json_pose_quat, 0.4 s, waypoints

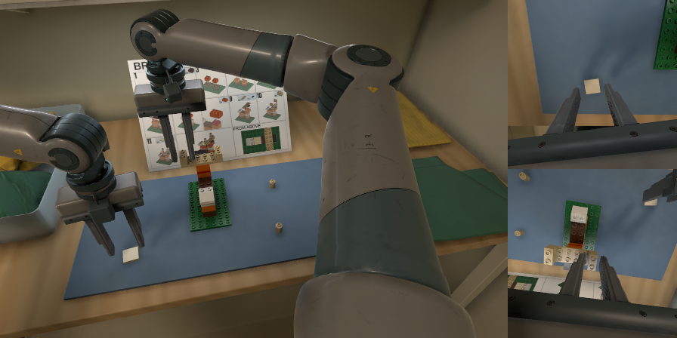R 641 -72 150, 0 0 -100, -10 99 0, 28. L 480 48 53, 0 0 -100, 24 -97 0, 47. Camera 94 -183 585, 74 -7 -67, -10 -100 -1
{"right": {"position": [0.641, -0.072, 0.150], "rotation": [0.001, 0.051, -0.999, 0.000], "gripper": 0.028}, "left": {"position": [0.480, 0.048, 0.053], "rotation": [0.000, -0.992, -0.123, 0.001], "gripper": 0.047}}

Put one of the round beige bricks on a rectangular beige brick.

{"right": {"position": [0.643, -0.089, 0.187], "rotation": [-0.001, 0.056, -0.998, 0.002]}, "left": {"rotation": [0.003, -0.993, -0.121, 0.001]}}
